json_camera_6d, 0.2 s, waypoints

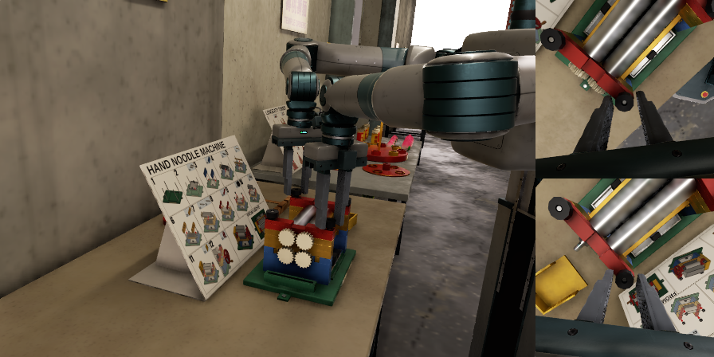R 73 27 1112, -4 96 27, -94 5 -34, 36. L 130 88 911, -5 96 27, 87 -9 49, 37. Base. Camera 483, 5 -96 -27
{"right": {"position": [0.073, 0.027, 1.112], "rotation": [0.338, 0.272, -0.901, -0.940, 0.055, -0.336], "gripper": 0.036}, "left": {"position": [0.130, 0.088, 0.911], "rotation": [-0.496, -0.261, 0.828, 0.867, -0.094, 0.490], "gripper": 0.037}, "base": [0.000, 0.000, 0.000]}

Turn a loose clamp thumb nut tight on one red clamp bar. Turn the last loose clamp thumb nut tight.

{"right": {"position": [0.072, 0.028, 1.111], "rotation": [0.622, 0.241, -0.745, -0.781, 0.136, -0.609], "gripper": 0.036}, "left": {"position": [0.131, 0.088, 0.911], "rotation": [-0.497, -0.261, 0.827, 0.866, -0.095, 0.491], "gripper": 0.042}, "base": [0.000, 0.000, 0.000]}
